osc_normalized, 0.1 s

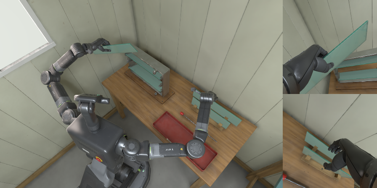R 620 -469 165, 1 6 -100, 97 -24 0, 49, tips 15 14 124, 21 78 125, 4 79 125, -12 79 122, -28 82 109. L 556 238 454, 44 -39 -81, -88 1 -48, 0, tips 15 -38 124, 19 -54 125, 3 -50 125, -12 -47 119, -27 -48 109. Base. Camera -104 -483 1260, 44 35 -83, 49 -87 -10

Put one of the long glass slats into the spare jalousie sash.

[0.075, -0.094, -0.004, 0.045, -0.013, 0.018, 0.04, 0.000, 0.000, 0.000, 0.000, -0.011, 0.001, 0.000, 0.000, 0.000, 0.000, 0.000, 0.000, 0.000, 0.000, 0.000, 0.000, 0.000, 0.000, 0.000, 0.000, 0.000, 1.00, 0.000, 0.000, 0.000, 0.000, 0.000, 0.000, 0.000, 0.000, 0.000, 0.000, 0.000, 0.000, 0.000, 0.000, 0.000, 0.000, 0.000, 0.000]
